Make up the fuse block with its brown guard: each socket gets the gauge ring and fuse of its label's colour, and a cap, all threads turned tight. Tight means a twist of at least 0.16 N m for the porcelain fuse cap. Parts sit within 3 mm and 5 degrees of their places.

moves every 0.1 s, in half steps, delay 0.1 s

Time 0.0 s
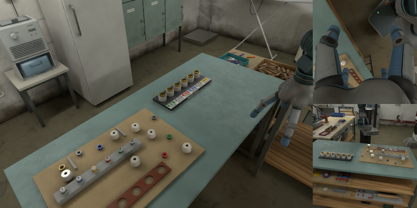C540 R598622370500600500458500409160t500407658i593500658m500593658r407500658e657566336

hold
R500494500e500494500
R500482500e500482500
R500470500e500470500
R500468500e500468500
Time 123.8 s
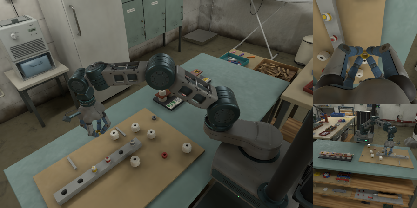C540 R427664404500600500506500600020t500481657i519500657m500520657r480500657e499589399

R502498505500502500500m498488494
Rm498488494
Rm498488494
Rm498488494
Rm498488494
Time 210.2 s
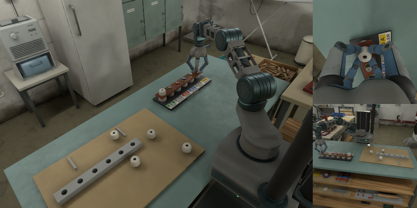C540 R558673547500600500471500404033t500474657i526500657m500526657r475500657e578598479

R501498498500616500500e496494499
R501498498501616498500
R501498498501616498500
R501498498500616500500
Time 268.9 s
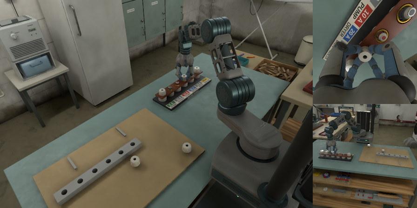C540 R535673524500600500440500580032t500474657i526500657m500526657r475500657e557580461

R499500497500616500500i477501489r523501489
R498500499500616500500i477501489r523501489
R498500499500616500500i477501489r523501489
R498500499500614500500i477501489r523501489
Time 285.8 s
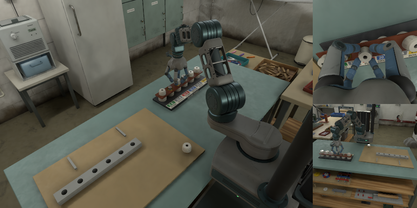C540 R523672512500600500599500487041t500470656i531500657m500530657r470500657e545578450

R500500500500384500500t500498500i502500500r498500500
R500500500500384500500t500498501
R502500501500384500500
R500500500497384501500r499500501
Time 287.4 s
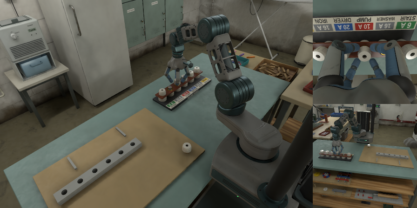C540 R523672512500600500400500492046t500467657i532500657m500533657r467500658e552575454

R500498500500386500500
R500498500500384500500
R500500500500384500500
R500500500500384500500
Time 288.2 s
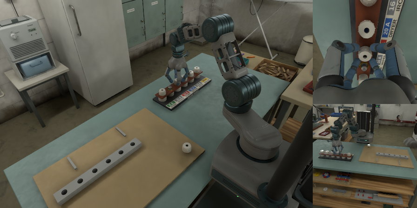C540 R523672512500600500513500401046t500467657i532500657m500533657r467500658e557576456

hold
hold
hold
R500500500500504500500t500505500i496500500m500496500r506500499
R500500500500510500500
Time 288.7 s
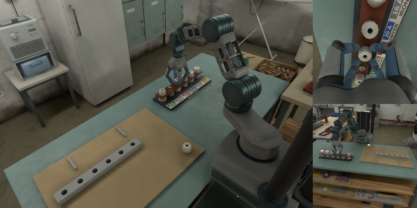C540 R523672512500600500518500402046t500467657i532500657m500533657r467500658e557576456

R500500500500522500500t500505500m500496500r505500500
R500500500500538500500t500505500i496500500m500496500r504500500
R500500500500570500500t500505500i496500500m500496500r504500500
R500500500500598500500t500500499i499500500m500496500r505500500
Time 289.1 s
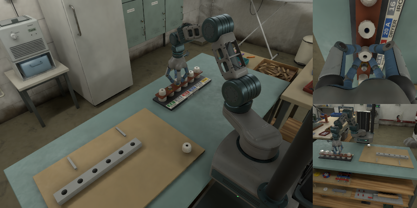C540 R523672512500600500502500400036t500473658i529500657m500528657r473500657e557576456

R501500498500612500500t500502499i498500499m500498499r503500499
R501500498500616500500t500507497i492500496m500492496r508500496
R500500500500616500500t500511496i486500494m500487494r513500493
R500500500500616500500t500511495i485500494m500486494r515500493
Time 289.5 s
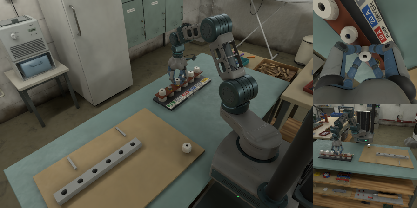C540 R523672512500600500433500426034t500474657i527500657m500527657r474500658e555575455

R498500499500616500500
R498500499500616500500
R498498499500616500500t500510496
R498498499500616500500
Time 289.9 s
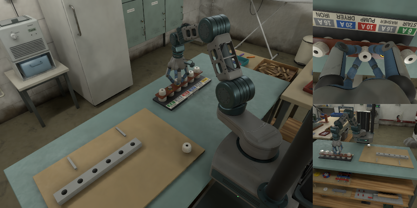C540 R523672512500600500400500501032t500475657i526500657m500526657r475500657e552575454

R498498499500614500500
R498498499500614500500
R498500499500616500500
R498500499500616500500
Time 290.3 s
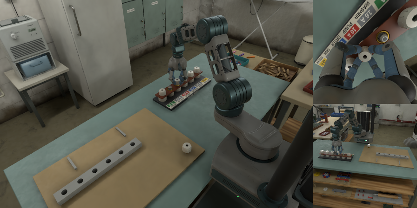C540 R523672512500600500426500567032t500475657i526500657m500526657r475500657e550576453

R498498499500616500500
R498498499500616500500
R498500499502616501500
R497500501502616501500
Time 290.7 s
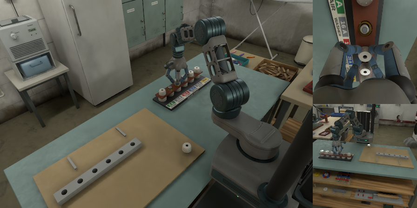C540 R523673512500600499511501599032t500475657i526500657m500526657r475500657e548576452

R497498501500616500500
R497498501500614500500
R497500501500614500500
R497500501502616501500
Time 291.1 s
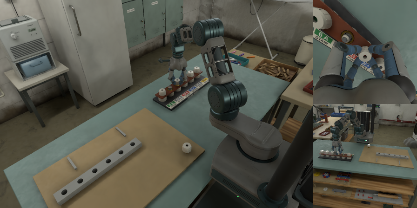C540 R523673512500600499581500559032t500475657i526500657m500526657r475500657e546577451

R499498502502616501500
R499498502500616500500
R499500502500616500500
R499500502501608498500
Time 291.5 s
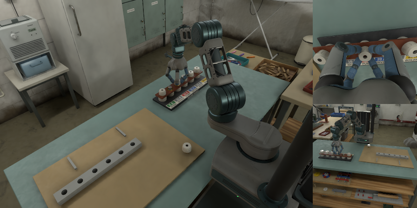C540 R523673512500600500598500480032t500475657i526500657m500526657r475500657e545578450

R500498500501570498500
R500498500500528500500
hold
hold
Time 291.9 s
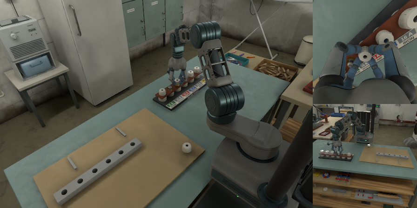C540 R523673512501600500575499434032t500475657i526500657m500526657r475500657e544579449

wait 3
R500496500
Ri487499494r515499493
Ri487499494r515499493
Ri487499494r515499493
Ri486499494r515499493
Rt500507497i490499496m500490496r511499495
R500496500500496500500t500502499i497500499m500497499r504500499
R500496500500490500500t500499500i501500500m500501500r499500500
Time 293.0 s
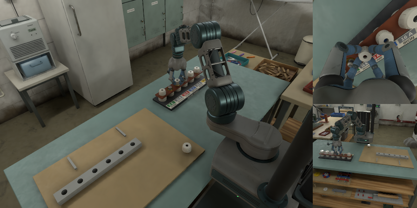C540 R523673512500600500575500434032t500475657i526500657m500526657r475500657e544579449

R500498500500478500500t500497500i503500500m500503500r497500500
R500498500500462500500t500495500i505500500m500505500r495500500
R502500501500432500500
R502500501500402500500t500497500i502500500m500502500r496500500
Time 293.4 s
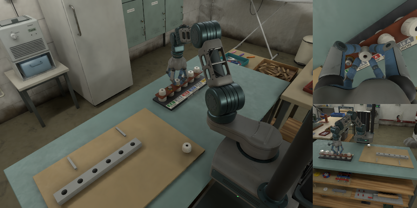C540 R523672512500600500587500451040t500470657i530500657m500530657r471500657e544579449

R500500500500388500500t500498500i501500500m500501500
R501500498500384500500m500501500r498500500
R501500498500384500500e503496503
R500500500499384502500
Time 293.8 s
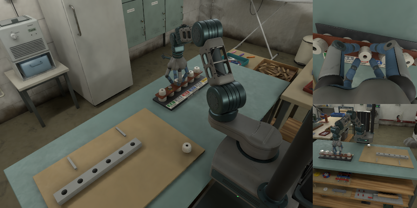C540 R523672512500600500596499529045t500468657i532500657m500532657r468500657e545578450

R498500499498384499500i501500500
R502500501500384500500
R502500501500384500500
R500500500500384500500
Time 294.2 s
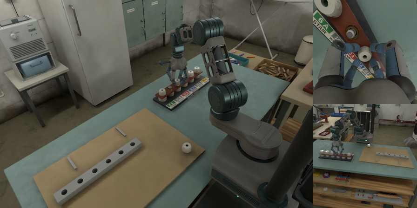C540 R523672512500600500542500591045t500468657i533500657m500532657r468500657e547577451

R498500499498386499500
R500500500498386499500
R502500501500384500500
R500500500500384500500
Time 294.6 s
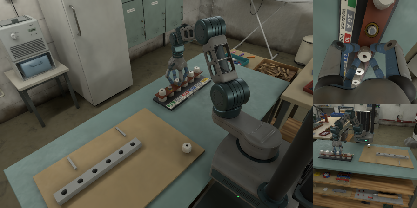C540 R523673512500600500472500596045t500468657i533500657m500532657r468500657e549576452

R500500500500384500500
R500500500500384500500
R500498500500384500500
R500498500500386500500
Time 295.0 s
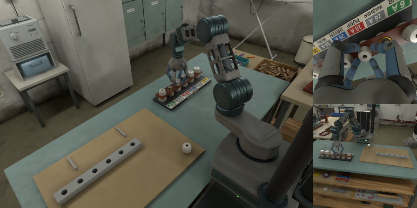C540 R523673512500600500406500533045t500468657i533500657m500532657r468500657e551575454

R500500500500386500500
R500500500500384500500
R500500500500384500500
R500500500500384500500
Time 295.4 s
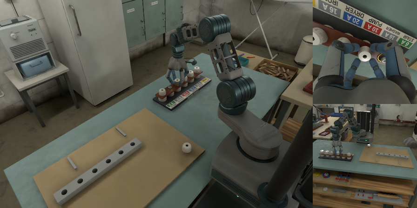C540 R523672512500600500408500462045t500468657i533500657m500532657r468500657e553575455

R500500500500384500500
R500500500500384500500
R500500500500386500500
R500500500500394500500
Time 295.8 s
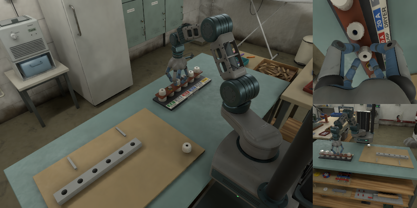C540 R523672512500600500477500403045t500468657i533500657m500532657r468500657e556576456

R500500500500430500500
hold
hold
hold
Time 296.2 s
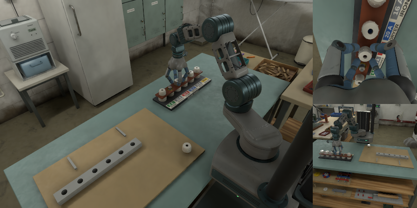C540 R523673512500600500518500402045t500468657i533500657m500532657r468500657e557576457

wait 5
Rt500504500i496500500m500496500r505500500
hold
Rt500504500i496500500m500496500r505500500
Rt500504500i496500500m500496500r505500500
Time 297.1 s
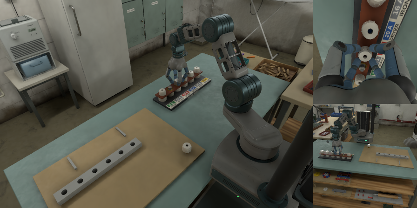C540 R523672512500600500517500401039t500471657i530500657m500529657r471500657e557576457

Rt500504500i496500500m500496500r505500500
Rt500504500i496500500m500501500r501500500
Rt500504498i492500497m500492497r509500496
R501502498t500510495i483500492m500482492r518500491
Rt500515493i476500488m500475488r525500487
Rt500514493
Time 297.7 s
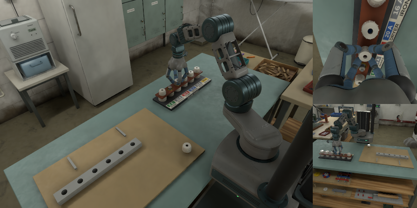C540 R523673512500600500517500401033t500474657i527500657m500527657r474500657e557576457

R500500500500510500500i478500489r523500488
R500500500500530500500t500512494i480500490m500480490r521500490
R500500500500558500500t500510496i483500492m500482492r518500492
R500500500500588500500t500509497i485500493m500484493r516500493
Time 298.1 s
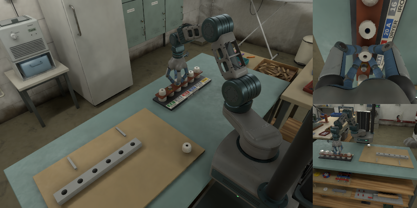C540 R523673512500600500503500400032t500475656i526500657m500526657r475500657e557576457

R500500500500608500500t500510496i482500492m500482492r518500492
R500500500500616500500t500512494i480500490m500480490r521500490
R501500498500616500500t500514494i478500489m500477489r523500489
R499500497500616500500r523500488
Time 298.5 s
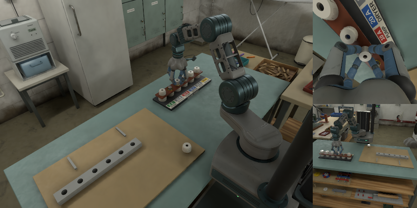C540 R523673512500600500441500419032t500475656i526500657m500526657r475500657e555576456

R498500499500616500500
R498500499500616500500
R498500499500616500500
R498500499500616500500
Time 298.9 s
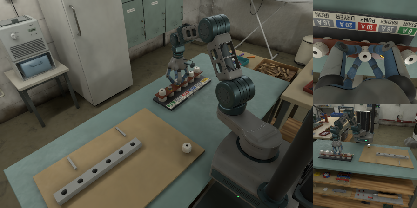C540 R523673512500600500400500501032t500475656i526500657m500526657r475500657e553575455

R498500499498616499500
R498500499498614499500
R498500499500614500500
R498500499500616500500
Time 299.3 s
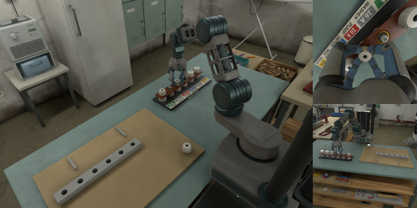C540 R523673512500600499426500567032t500475656i526500657m500526657r475500657e550576454

R498500499500616500500
R498500499500616500500
R497500501500616500500
R497500501500616500500
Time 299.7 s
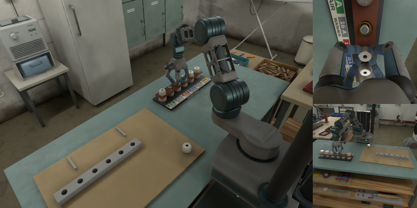C540 R523673512500600500511500599032t500475656i526500657m500526657r475500657e548576452

R497500501500616500500
R497500501500616500500
R497500501500616500500
R497500501500616500500
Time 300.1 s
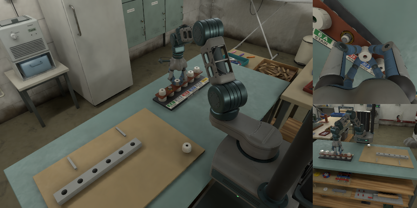C540 R523673512500600499575500567032t500475656i526500657m500526657r475500657e546577451

R499500502503614499500
R499500502503616499500
R499500502500618500500
R500500500499618502500
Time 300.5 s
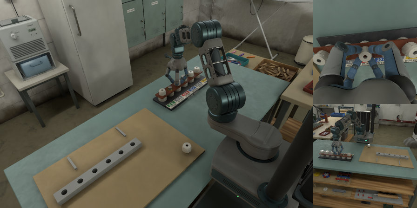C540 R523673512501600500598499480031t500476656i526500656m500526657r475500657e544578450

R500500500500592500500
R503502499501550498500
Rt500511495i478500489m500476488
R503500499500506500500
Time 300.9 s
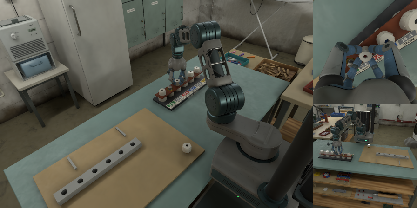C540 R523673512500600500576500436031t500476656i526500656m500527657r476500657e544579449

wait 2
Rt500509496i483501492m500482491r517501492
Rt500503499i494500498m500494498r506500498
Rt500499500i501500500m500501500r499500500
Rt500497500i503500500m500503500r497500500
Rt500496500i505500500m500505500r495500500
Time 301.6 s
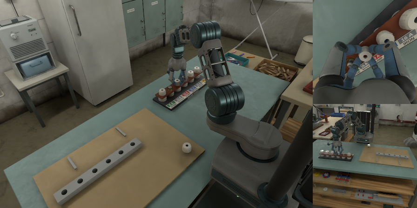C540 R523673512500600500576500435033t500475656i527500657m500527657r475500657e544579449

Rt500494500i506500500m500506500r493500500
Rt500493500i504500500m500504500
Rt500496501
R497498501i501500501
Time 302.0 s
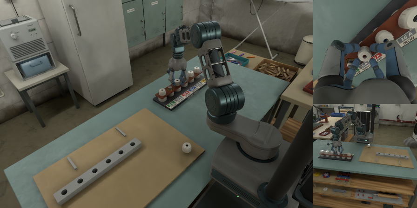C540 R523673512500600500575500433047t500467657i533500657m500533657r468500657e544579449

R497490501
R500480500
R500470500
R500468500
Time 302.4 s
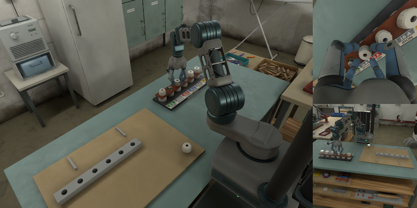C540 R523671512500600500575500433047t500467657i534500658m500533657r467500657e544578449

R500470500
R500476500
hold
R500496500
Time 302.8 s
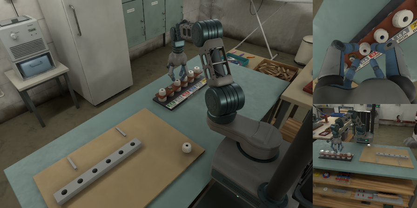C540 R523665512500600500575500434047t500467657i534500658m500533657r467500657e545577447

hold
hold
B496500500
B483500500
B468500500
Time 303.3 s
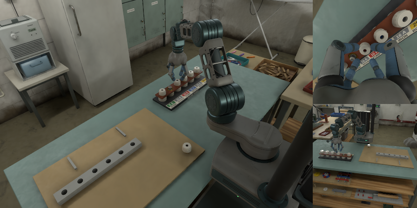C540 R523665512500600500575500434047t500467657i534500658m500533657r467500657e545577447

B457500500
B456500500
B464500500
R497502501 B479500500
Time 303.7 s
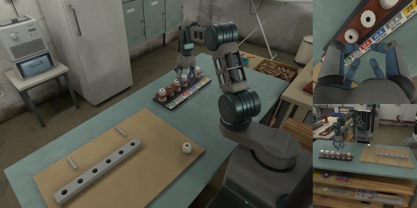C540 R536664500500600500575500433047t500467657i534500658m500533657r467500657e557577435

hold
hold
hold
hold
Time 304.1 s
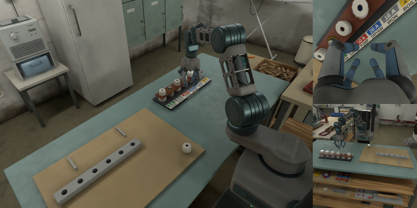C540 R539665497500600500575500434047t500467657i534500658m500533657r467500657e561577432

R500486489t500494500i506500500m500506500r494500500
R496474475500496500500t500488500i512500500m500512500r488500500
R491468443500474500500
R489476415500448500500
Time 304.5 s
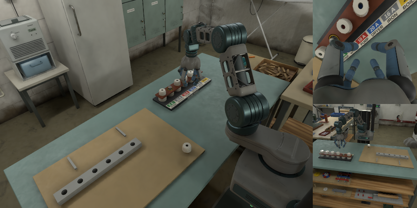C540 R539662494500600500575500434058t500461658i538500658m500538657r462500657e561575429

R485486392500424500500
R483494379498410499500
R484498370499402497500m500501500
R484500370499400497500
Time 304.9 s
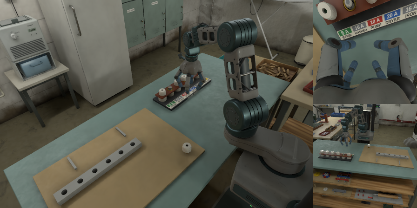C540 R536659474500600501598500478071t500455658i545500658m500545657r455500657e561566412

R482500370498400499500
R482500370498400499500
R483500368498400499500
R483500368498400499500
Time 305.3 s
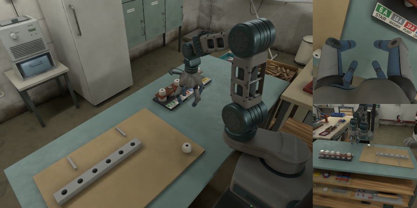C540 R532659447500600501588500548072t500455658i546500658m500545657r455500657e565560391

R482500370496400499500
R482500372497400497500
R483502374499402497500
R483506380498408499500
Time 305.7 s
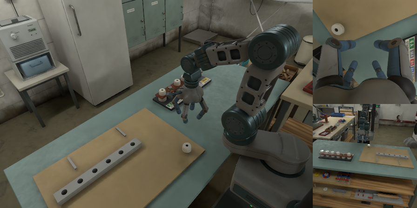C540 R529659419500600501534499594072t500455658i546500658m500545657r455500657e573560373

R487516403498424499500
R489528426498438499500e494500464
R492538448498448499500e461494451
R495546466498456499500e444492460
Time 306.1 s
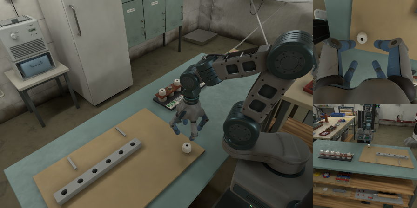C540 R526662399500600501477499597072t500455658i546500658m500545657r455500657e578561364

R499544485500468500500e451494482
R501534498e465496496
R500518500500496500500e480498501
R500508500
